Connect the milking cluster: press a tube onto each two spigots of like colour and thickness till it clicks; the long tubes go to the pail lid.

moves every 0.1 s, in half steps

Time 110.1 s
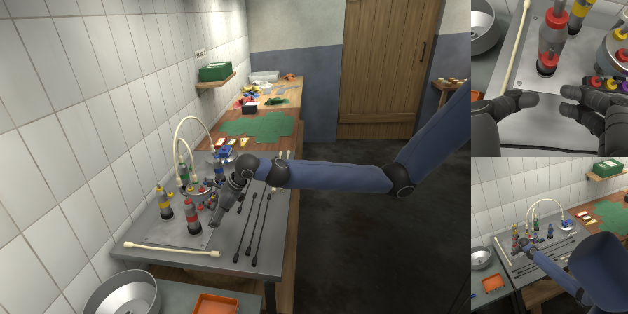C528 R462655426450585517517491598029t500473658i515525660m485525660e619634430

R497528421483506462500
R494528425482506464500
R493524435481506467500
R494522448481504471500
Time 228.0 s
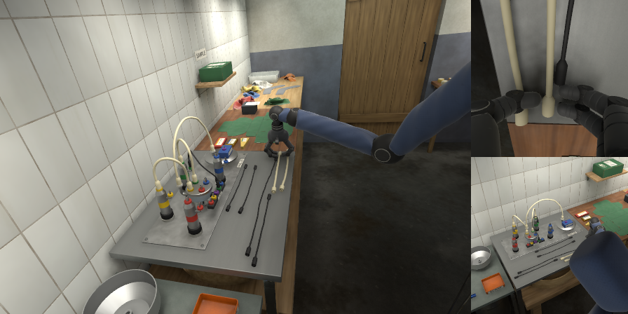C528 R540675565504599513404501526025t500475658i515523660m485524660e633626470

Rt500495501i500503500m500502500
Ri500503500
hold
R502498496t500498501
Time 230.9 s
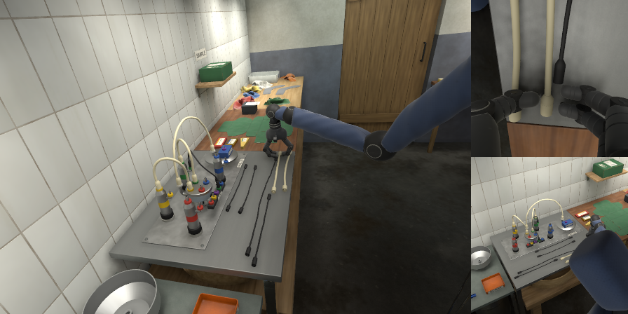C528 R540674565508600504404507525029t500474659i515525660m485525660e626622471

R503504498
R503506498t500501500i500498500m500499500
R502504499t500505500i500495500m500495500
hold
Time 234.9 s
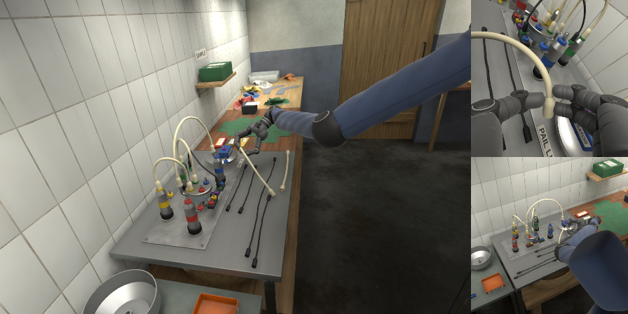C528 R486643535424548456435454560010t500482658i515513659m485516661e567585440

R446446453475510528500
R445446448474512526500t500513493i500491495m500487493
R447444447472512523500
R448444445470514520500
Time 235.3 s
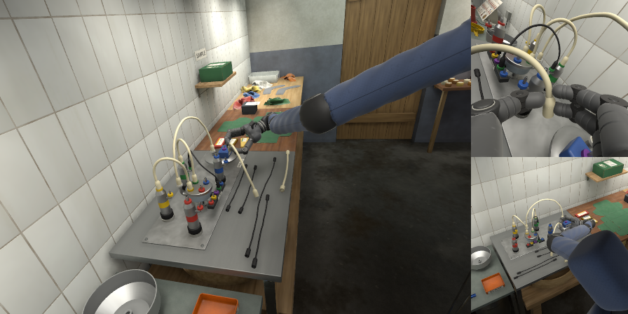C528 R473631524413524456450457575009t500482658i515513659m485516661e556569435

R453446446469514515500
R456450447470514512500t500511494i500492496m500488494
R462458453472514507500t500508496i500495497m500491496
R467468459477512504500t500506497i500497498m500493497
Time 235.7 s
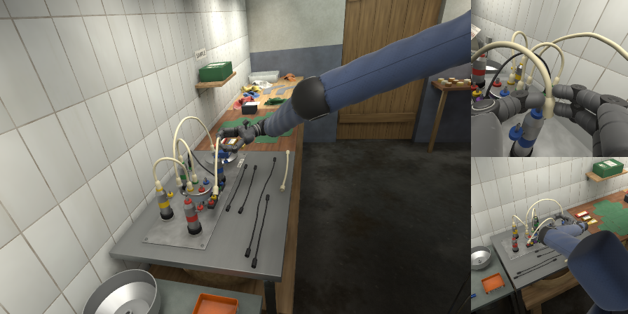C528 R464622514408508463462471588010t500482658i515513659m485516661e549555427

R474482466479508500500
R481494474486506499500t500506497i500496498
R492500486493502499500m500492497
R499498494
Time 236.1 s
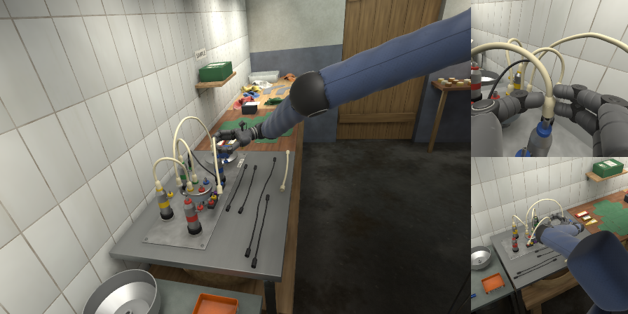C528 R460621510406505465465479591011t500481658i515514660m485517661e547550423

Rt500507497i500495498m500491496
R503496498500500500500t500509496i500494497m500490495
Rt500510495i500493497m500489495
Rt500511494i500492496m500488494
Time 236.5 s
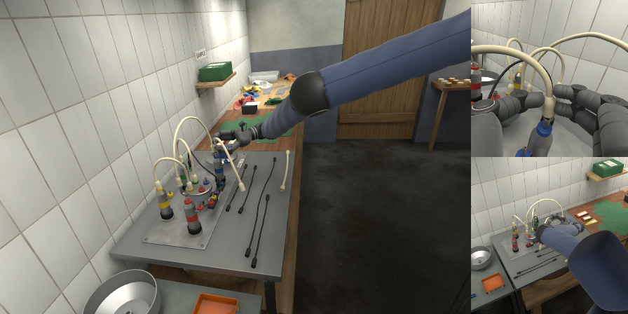C528 R460622510406505465465479591011t500481659i515513660m485517661e547550423

R503494498t500513493i500491495m500487493
R503494498t500514492i500490495m500486493
hold
hold
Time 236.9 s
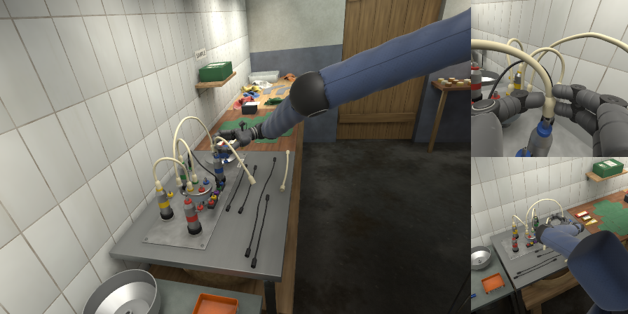C528 R460621510406505465465479591010t500482658i515512659m485517661e547550423

hold
hold
hold
hold
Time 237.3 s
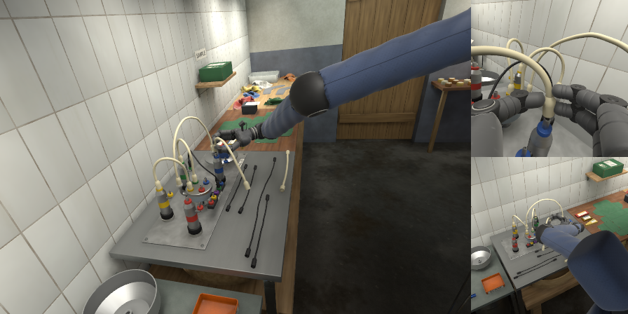C528 R460621510406505465465479591010t500482658i515512659m485517661e547550423

hold
hold
hold
R503494498497502499500t500516491i500489494m500484491
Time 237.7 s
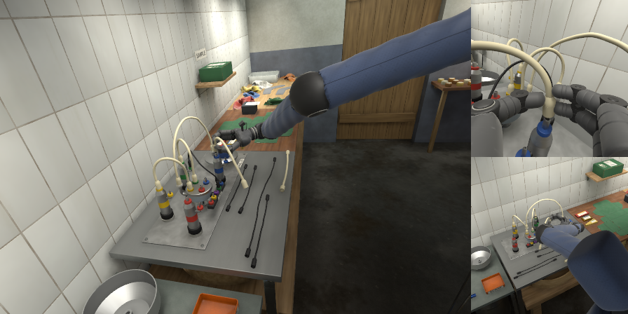C528 R460621510406505465465479591010t500482658i515512659m485517661e547550423

R503496501492502493500t500518489i500487493m500482490
R501496502486500487500t500517490
R502498503485500486500t500514492i500491495m500485492
R500498504485502486500t500510495i500494497m500488494
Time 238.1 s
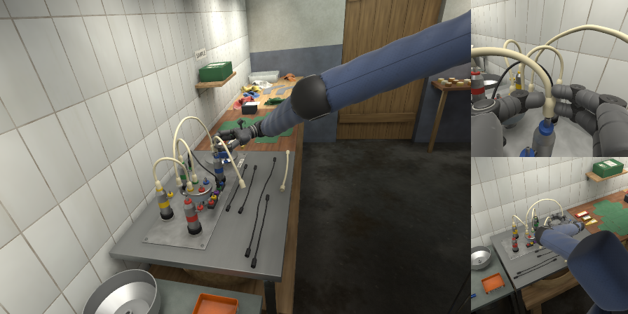C528 R460622511407510465464491593009t500482658i515512659m485517661e547552421

R502498503487502489500t500509495i500495497m500489495
R503498501491500492500
R503502501i500494497
R502504499
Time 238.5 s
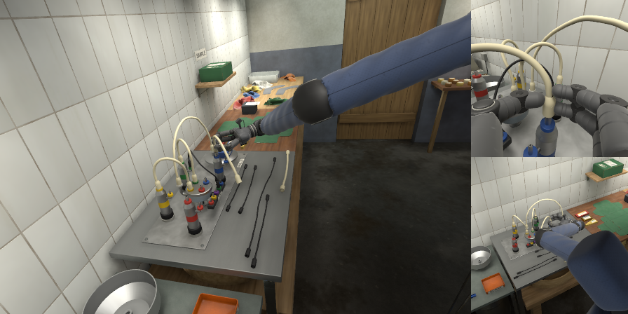C528 R460623511407513465464498593011t500482659i515513660m485517661e548555420

R503504498
R503506498t500511494i500492496m500487494
R503506498t500513493i500491495m500486493
R503506498t500515491i500489494m500484492
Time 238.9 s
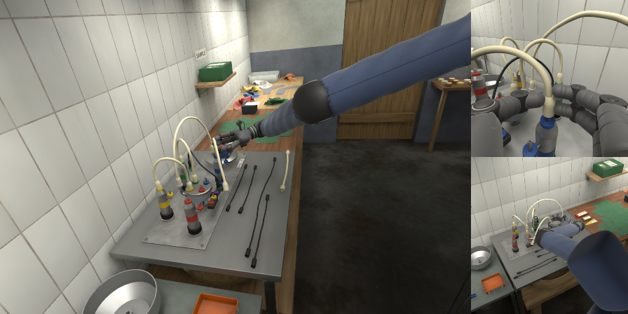C528 R460625511407513465464498593010t500482659i515512660m485517661e548556421

R503508498t500517490i500488493m500483491
R503510498t500518489i500487493m500481490
R503510498t500519488i500487492
R502512499
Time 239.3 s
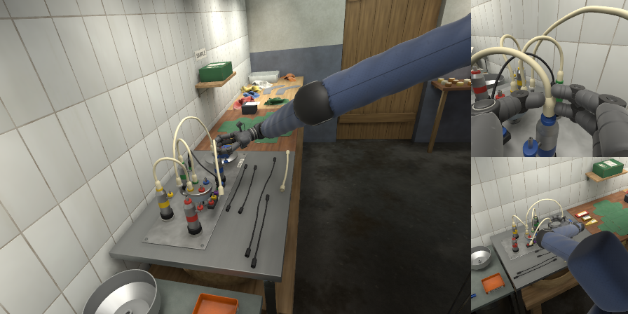C528 R460627511407513465464498593009t500483658i515511659m485517662e549557422

R502512499m500480489
R504510500
R503514498
R502518499
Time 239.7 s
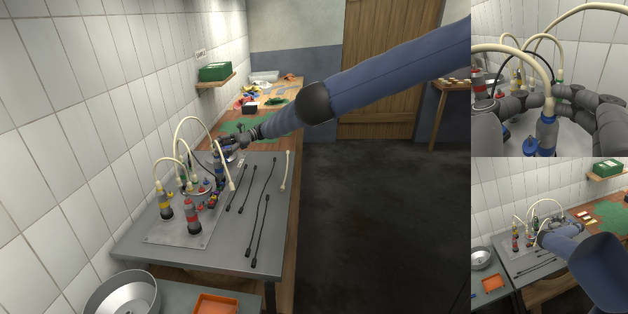C528 R460628511407513465464497593009t500482658i515511659m485517661e549558422

R502520499
R503518498
R504518500498502501500
R504522500
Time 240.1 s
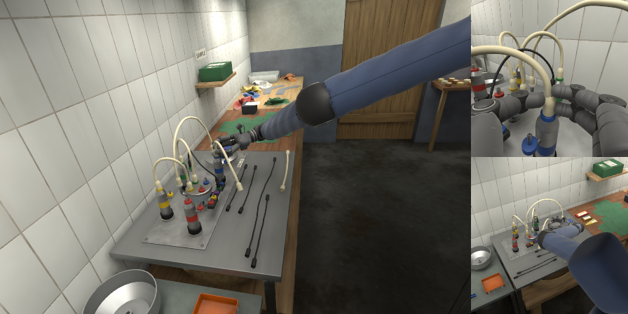C528 R460629511407513465464498593009t500482658i515511659m485517661e550558423

R504526500
R504530500
R500498500500500500500
R502498499
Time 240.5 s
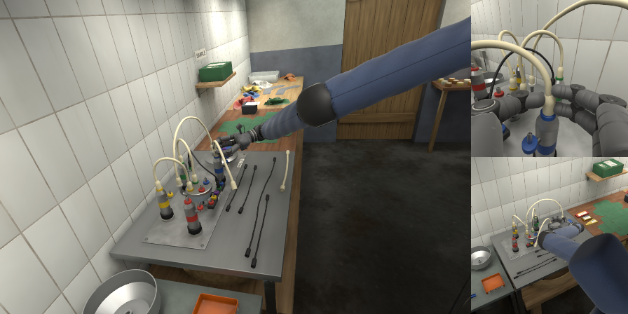C528 R459629511407514465464498593009t500482658i515511659m485516661e550559423

hold
R503498498
hold
hold
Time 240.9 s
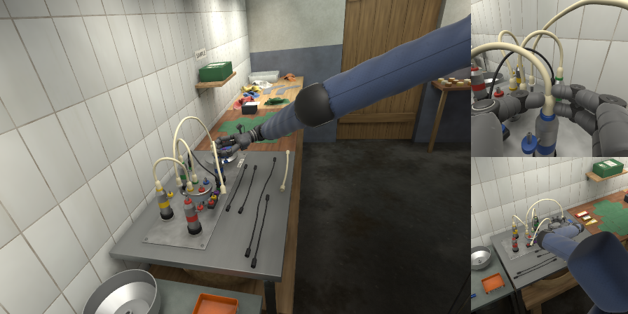C528 R460629511407514465465498593009t500482658i515511659m485516661e550558422

R505492497
R505488497
R503488498
hold
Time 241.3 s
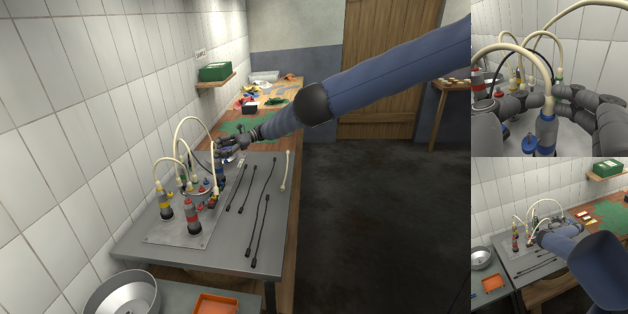C528 R460629511407513465465498594009t500482658i515511659m485516661e549558422

hold
hold
hold
hold
